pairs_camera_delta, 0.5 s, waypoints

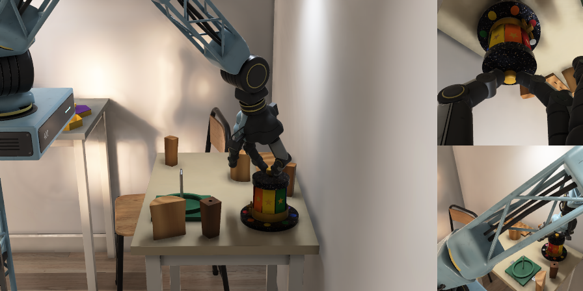R 124 53 1375, 24 78 58, -69 -29 67, 15, tips 0 -20 175, 30 99 175, 0 18 177, -30 96 176. Camera 1462, -1 -94 -34

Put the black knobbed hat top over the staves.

position x=-1 y=+6 z=+3 rotation rx=+0.8 ry=+0.0 rz=+0.0 grip=-15 thumb thumb_x=+0 thumb_y=+8 thumb_z=-3 index index_x=+0 index_y=+0 index_z=+0 middle middle_x=+0 middle_y=-12 middle_z=-4 ring ring_x=+0 ring_y=+0 ring_z=+0
